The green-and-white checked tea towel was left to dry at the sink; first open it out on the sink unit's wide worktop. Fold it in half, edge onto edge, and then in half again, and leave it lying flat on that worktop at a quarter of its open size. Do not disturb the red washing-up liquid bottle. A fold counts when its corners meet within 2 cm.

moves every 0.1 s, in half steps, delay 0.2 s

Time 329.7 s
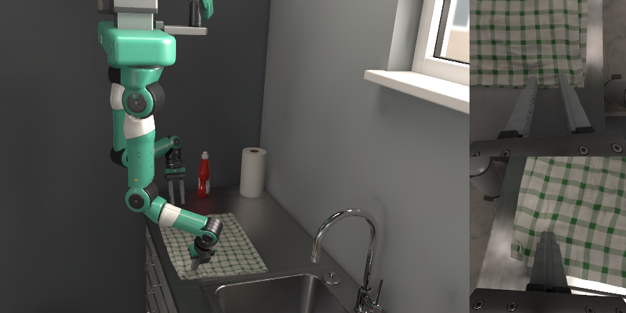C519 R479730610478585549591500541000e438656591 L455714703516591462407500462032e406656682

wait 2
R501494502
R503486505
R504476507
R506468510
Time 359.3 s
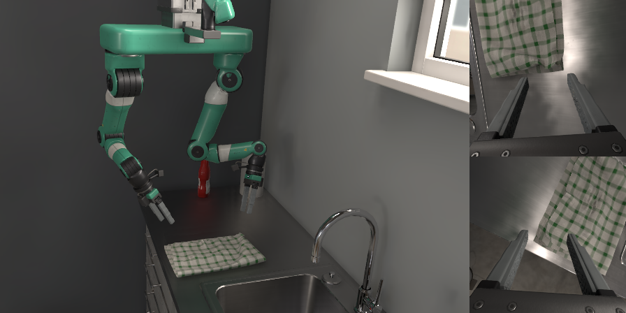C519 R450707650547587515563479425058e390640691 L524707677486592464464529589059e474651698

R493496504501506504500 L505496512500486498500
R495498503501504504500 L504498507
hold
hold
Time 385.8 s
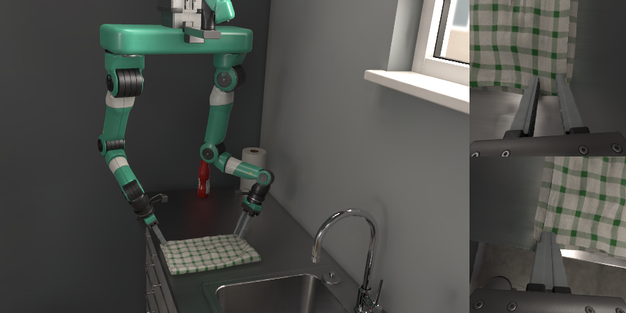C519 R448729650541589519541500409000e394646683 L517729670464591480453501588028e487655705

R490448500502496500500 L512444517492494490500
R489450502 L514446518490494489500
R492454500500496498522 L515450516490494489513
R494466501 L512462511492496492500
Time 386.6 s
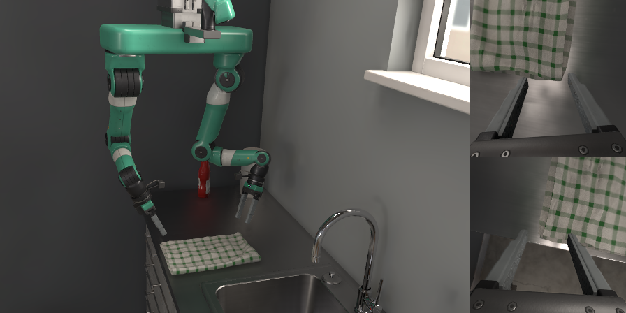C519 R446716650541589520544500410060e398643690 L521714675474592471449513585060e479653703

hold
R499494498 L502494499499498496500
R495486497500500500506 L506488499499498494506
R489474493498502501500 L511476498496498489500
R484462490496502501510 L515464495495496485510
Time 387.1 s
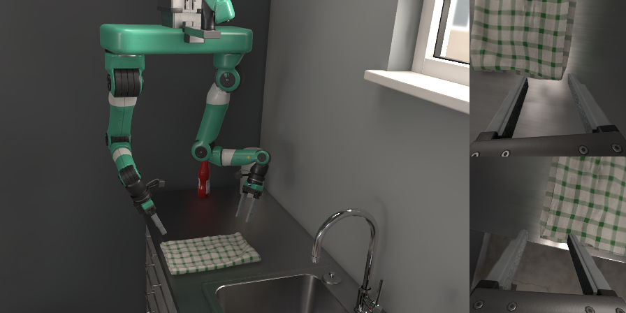C519 R445715650541589520544500410060e399643691 L521714675475592470449513585060e478653703

R477448486496502501500 L520452494494496480500
R473440485496502501500 L524444493493494478500
R473438485496502501500 L526444494493496476500
R477446486496502501510 L522450495493496478510
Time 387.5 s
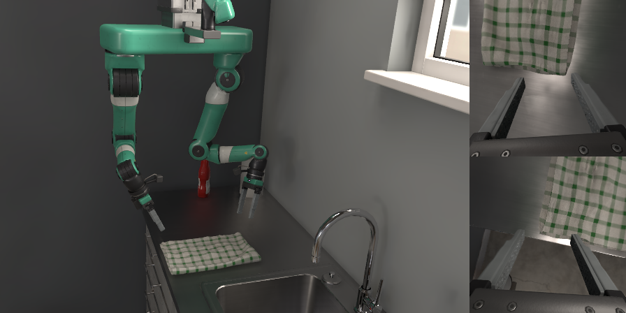C519 R443708648540590518543498410070e409641695 L524708674484593468448520583070e475651703

R482458490496502501500 L515462495496496483500
R487472493 L511472496496498489500
R492484498 L507484497
R496492499 L504492499499500498500
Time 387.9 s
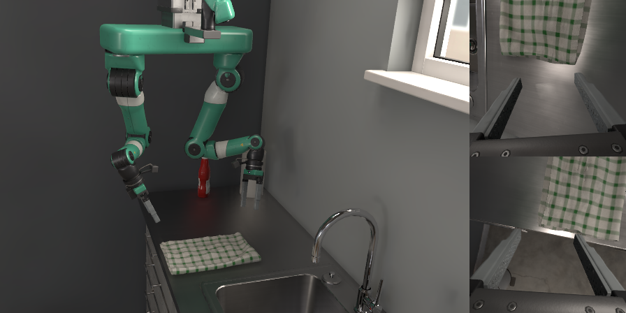C519 R439700646540590515542496409080e419641696 L527700673496593465449529581080e471650703

hold
hold
hold
hold
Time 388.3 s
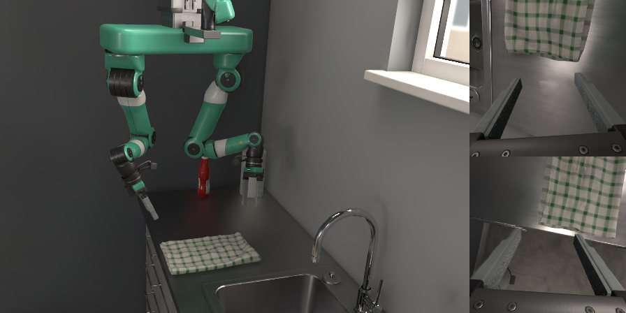C519 R438698646540590514542496409080e421641695 L528698673498593464450530581080e471650703

hold
hold
hold
hold
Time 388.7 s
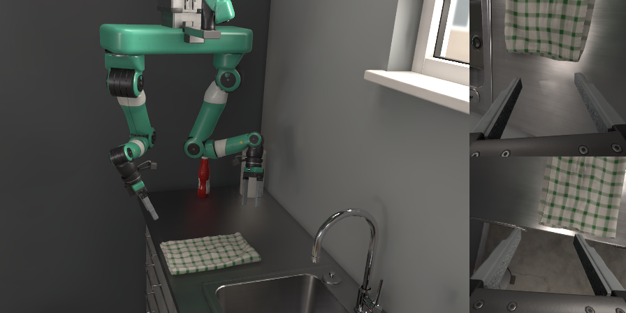C519 R438698646540590514542496409080e421641695 L528698673498593464450530581080e471650703

hold
hold
hold
hold
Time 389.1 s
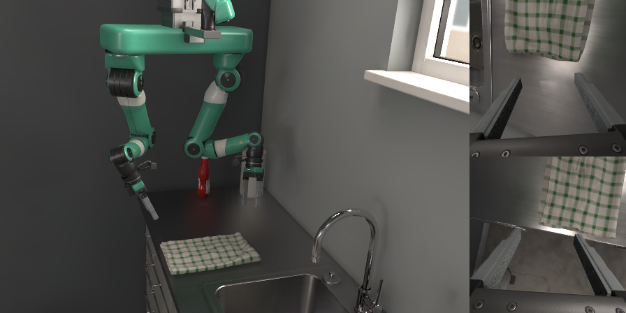C519 R438698646540590514542496409080e420641695 L528698673498593464450530581080e471650703

done
